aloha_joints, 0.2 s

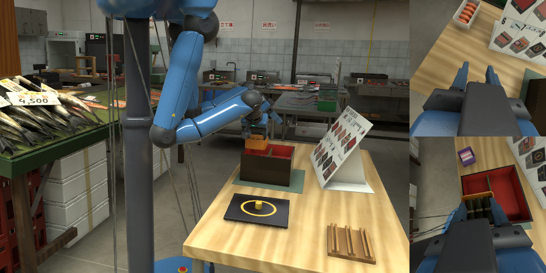R joints -5 -25 140 35 -85 -47, 347 -65 1004, 37 61 -70, 86 -52 0, 55. L joints 15 3 111 22 -74 -29, 583 267 987, 70 -19 -69, -26 -97 0, 42. Torso joints 741. Base. Camera -146 -1347 1345, 21 95 -25, 98 -21 2
[0.263, 0.051, 1.946, 0.388, -1.285, -0.499, 0.44, -0.084, -0.433, 2.441, 0.614, -1.490, -0.828, 0.58, 0.741, 0.000, 0.000, 0.000]

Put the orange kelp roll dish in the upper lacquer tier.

[0.263, 0.050, 1.946, 0.389, -1.285, -0.499, 0.44, -0.088, -0.437, 2.416, 0.624, -1.472, -0.854, 0.61, 0.741, 0.000, 0.000, 0.000]
